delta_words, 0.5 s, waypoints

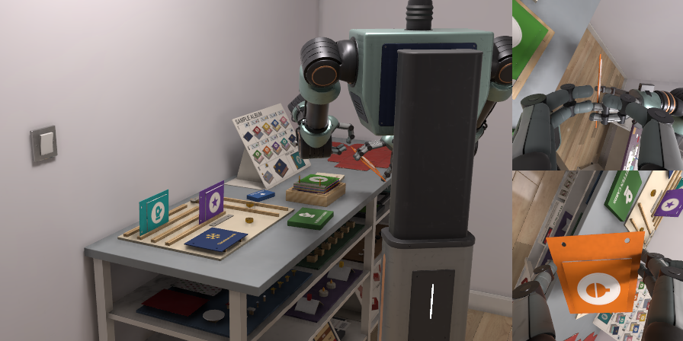R 397 592 2217, -65 76 2, -75 -64 -16, 115, tips 0 -68 146, 12 64 147, -12 64 147. L 317 527 2250, 71 65 27, 67 -74 0, 12, tips 0 15 129, 12 -14 130, -12 -13 130. Base. Camera 741, 0 26 96, 100 0 0

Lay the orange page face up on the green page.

R right 45 down 11 away 20 tipnear 11 cw 29 tipright 15 close 15t500512502i500490502m500490502 L left 171 down 9 near 58 tipnear 1 cw 4 tipleft 9 open 9t500504500i500496500m500495500 B500500500
